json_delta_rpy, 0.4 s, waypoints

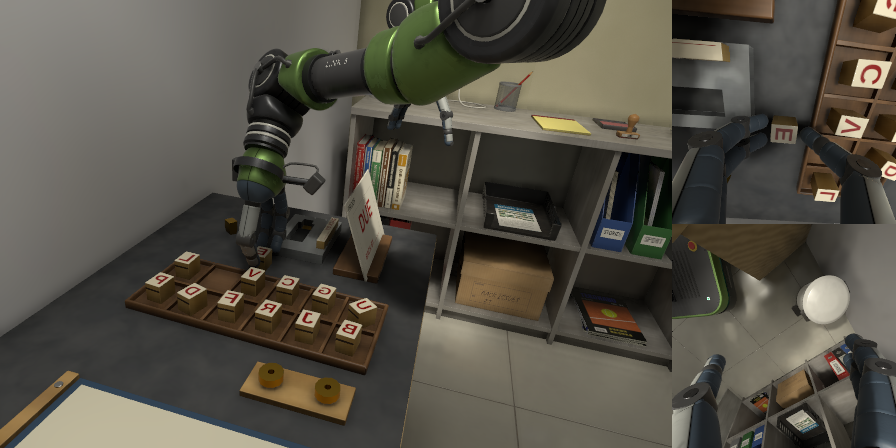R 613 -222 124, 0 0 -100, 100 0 0, 126, tips 0 -75 146, 12 74 147, -12 74 147. L 518 264 30, 0 0 -100, -51 86 0, 35, tips 0 27 146, 12 -26 147, -12 -26 147. Base. Camera 39 607 363, 63 -64 -44, -69 -72 8

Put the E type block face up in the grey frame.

{"right": {"position": {"x": 0.1, "y": 0.2, "z": 0.1}, "rotation": {"roll": 0.0, "pitch": -0.1, "yaw": 0.0}}, "left": {"position": {"x": 0.0, "y": -0.2, "z": -0.7}, "grip": 0.13, "thumb": {"thumb_x": 0.0, "thumb_y": -7.5, "thumb_z": 0.0}, "index": {"index_x": 0.0, "index_y": 8.0, "index_z": 0.0}, "middle": {"middle_x": 0.0, "middle_y": 8.0, "middle_z": 0.0}}, "base": {"forward": -0.2, "left": 0.0, "turn_left": 0.0}}
